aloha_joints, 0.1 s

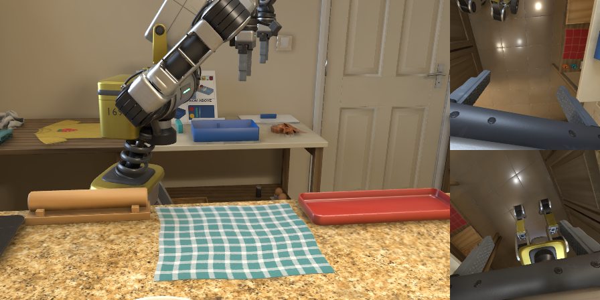R joints 133 10 -84 95 -46 98 -90, 277 31 258, 0 0 -100, 0 -100 0, 110. L joints 10 134 11 101 138 -100 16, 305 368 275, 0 0 -100, 0 100 0, 110. Torso joints 370. Base. Camera 420 -1275 415, -14 95 -28, 99 15 2
[0.182, 2.341, 0.194, 1.767, 2.411, -1.744, 0.281, 1.00, 2.329, 0.168, -1.471, 1.650, -0.800, 1.704, -1.567, 1.00, 0.370, 0.000, 0.000, 0.000]

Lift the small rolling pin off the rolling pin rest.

[0.183, 2.342, 0.195, 1.768, 2.411, -1.744, 0.282, 1.00, 2.329, 0.172, -1.470, 1.653, -0.799, 1.704, -1.566, 1.00, 0.370, 0.002, 0.000, -0.082]
